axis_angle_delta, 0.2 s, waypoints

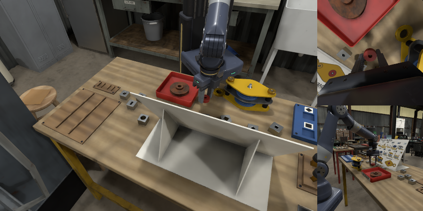R 424 -268 57, 1 -1 -100, -25 97 -1, 37. Camera 916 -630 607, -67 22 -70, 36 93 -6

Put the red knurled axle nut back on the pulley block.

position: 0.0 0.0 1.1; gripper: 0.0
